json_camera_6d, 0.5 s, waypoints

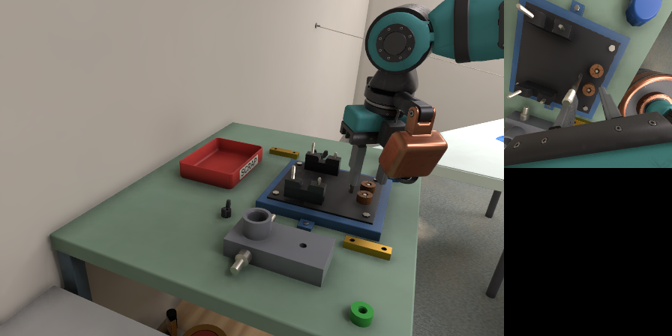R 195 15 616, -5 86 50, 98 -4 18, 40. Camera 1190, 4 -90 -43
{"arm": {"position": [0.195, 0.015, 0.616], "rotation": [-0.176, -0.504, 0.846, 0.983, -0.044, 0.178], "gripper": 0.040}}

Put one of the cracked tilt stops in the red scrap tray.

{"arm": {"position": [0.195, 0.045, 0.631], "rotation": [-0.185, -0.505, 0.843, 0.981, -0.050, 0.186], "gripper": 0.040}}
